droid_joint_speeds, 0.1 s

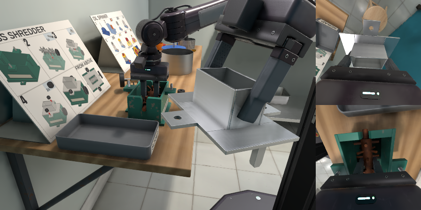R joints 4 0 -7 75 0 -79 123, 458 -179 48, 0 0 -100, 90 -43 0, 26. L joints -13 4 6 119 -36 -82 39, 448 233 233, 39 3 -92, -9 100 0, 86. Torso joints 946. Base. Camera 602 479 351, -23 -87 -43, -97 25 1

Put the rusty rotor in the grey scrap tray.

[-0.03, 0.00, 0.00, 0.04, 0.00, -0.01, 0.00, 0.87, -0.01, 0.00, 0.00, 0.01, 0.00, 0.00, 0.00, 0.33, 0.000, 0.000, 0.000, 0.00]
